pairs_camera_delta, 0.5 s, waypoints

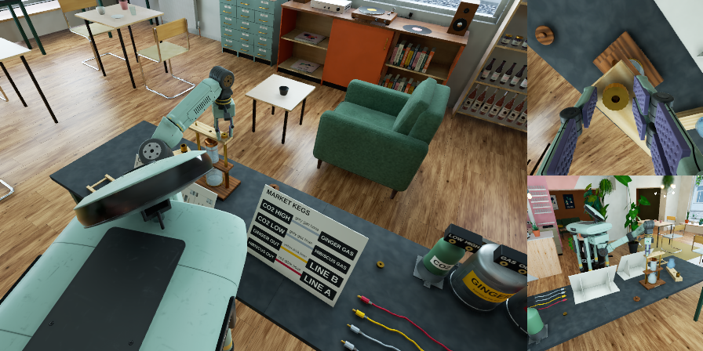R -164 -177 1217, -5 72 69, -95 17 -25, 40. Base. Camera 1073, 5 -72 -69

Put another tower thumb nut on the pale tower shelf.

position x=+2 y=-20 z=-21 | base forward=+0 left=+0 turn_left=+0.0
